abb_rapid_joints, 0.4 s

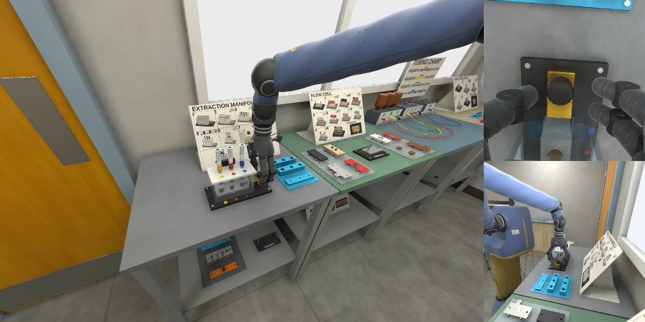R joints 127 28 -116 118 -68 25 -24, 652 -87 963, 0 0 -100, -93 -36 0, 56, tips 0 -40 177, 15 39 178, -15 39 178. Torso joints 542. Base. Head -1 34. Camera 144 -6 1376, 82 -2 -57, -2 -100 0
MoveAbsJ [127.2,28.3,-116.4,118.1,-68.2,25.0,-23.8], vmax, fine, tool0;
g_MoveTo 56.4;
Set_thumb [0.0,-40.3,176.5];
Set_index [15.2,38.7,177.6];
Set_middle [-15.2,38.6,178.2];
Set_torso [542.3];
Set_base [0.0,0.0,0.0];
Set_head [-1.3,34.3];

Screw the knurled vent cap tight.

MoveAbsJ [127.3,28.9,-116.0,119.5,-68.3,24.9,-22.8], vmax, fine, tool0;
g_MoveTo 60.1;
Set_thumb [0.0,-42.0,176.4];
Set_index [15.2,40.6,177.5];
Set_middle [-15.2,40.7,178.0];
Set_base [0.0,0.1,0.0];
Set_head [-1.2,34.3];
